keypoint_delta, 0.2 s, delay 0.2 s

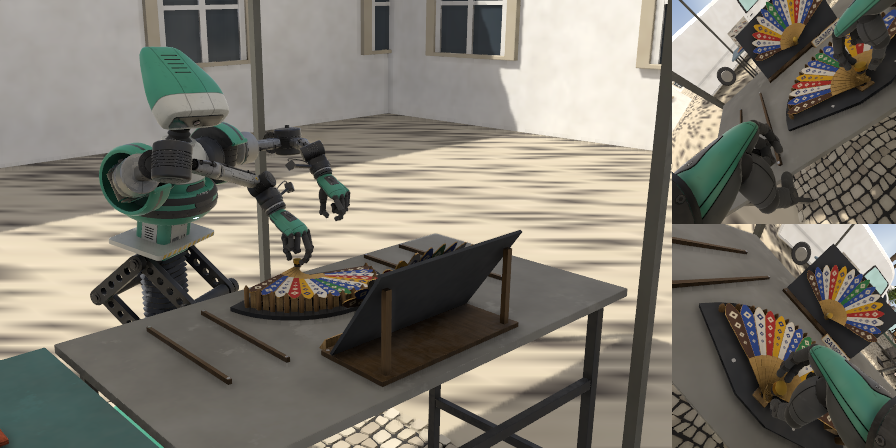R -117 674 1988, -1 100 0, 83 1 -56, 32, tips 15 23 124, 24 71 126, 7 70 125, -10 40 66, -22 39 60. L -20 637 2221, 0 100 0, -65 0 76, 17, tips 17 -24 107, 17 -69 108, 7 -43 74, -10 -40 66, -21 -39 60. Base. Camera 757, 0 28 96, 100 1 0

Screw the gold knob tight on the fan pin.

R498499501489500459513500542t500500500i500500500m500500500r500500500l500500500 L500500500i500500500m500500500l500500500 B500500500
